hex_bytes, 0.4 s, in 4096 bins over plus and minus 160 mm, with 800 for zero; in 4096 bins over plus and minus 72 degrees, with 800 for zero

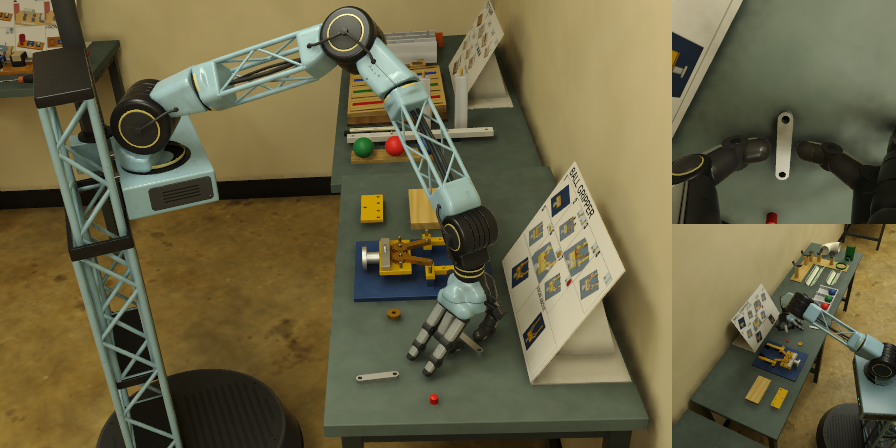R 195 1110 1314, 0 100 0, -86 0 -51, 26, tips 0 -26 158, 30 125 157, 0 24 160, -30 120 161. Camera 1113, -4 52 85, 100 7 0

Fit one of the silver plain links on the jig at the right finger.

802803800800800801E1F80083F80D8008008008007D08088008257D9
